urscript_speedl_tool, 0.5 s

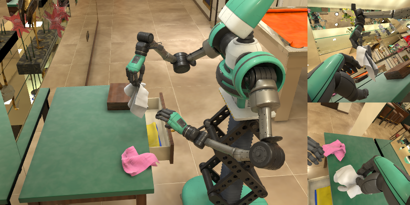R -69 734 1350, 11 99 2, -60 9 -80, 0, tips 13 49 120, 18 59 126, 3 57 125, -12 51 121, -28 53 109. L 49 869 1238, -66 46 60, 42 88 -21, 56, tips 15 -11 125, 21 -82 125, 4 -82 126, -13 -83 122, -27 -85 109. Base. Camera 1806, 0 53 85, 100 0 0

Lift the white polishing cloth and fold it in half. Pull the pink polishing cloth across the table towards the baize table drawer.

speedl(in_tool([0.009, 0.032, -0.061, -0.03, 0.02, 0.26]), a=5) # right
rq_move(255) # right
set_thumb([0.000, 0.000, 0.000]) # right
set_index([0.000, 0.000, 0.000]) # right
set_middle([0.000, 0.000, 0.000]) # right
set_ring([0.000, 0.000, 0.000]) # right
set_little([0.000, 0.000, 0.000]) # right
speedl(in_tool([-0.065, -0.013, -0.016, -0.55, 0.06, -0.23]), a=5) # left
rq_move(120) # left
set_thumb([0.000, -0.006, 0.000]) # left
set_index([0.000, 0.003, 0.000]) # left
set_middle([0.000, 0.002, 0.000]) # left
set_ring([0.000, 0.000, 0.000]) # left
set_little([0.000, 0.002, 0.000]) # left
set_base([0.000, 0.000, 0.000])
